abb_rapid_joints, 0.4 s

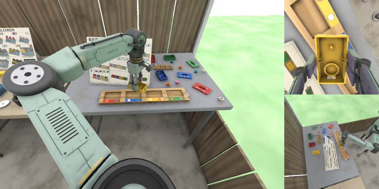R joints -44 110 86 99 -110 -91 -108, 723 -71 104, 0 0 -100, -78 62 0, 57. Torso joints 611. Base. Camera 235 -14 522, 69 -12 -72, -17 -98 0
MoveAbsJ [-43.6,109.7,86.0,98.8,-110.0,-91.1,-107.6], vmax, fine, tool0;
g_MoveTo 57.2;
Set_torso [611.0];
Set_base [0.0,0.0,0.0];

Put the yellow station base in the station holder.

MoveAbsJ [-31.8,109.5,90.1,97.8,-109.3,-87.4,-145.0], vmax, fine, tool0;
g_MoveTo 52.6;
Set_torso [611.9];
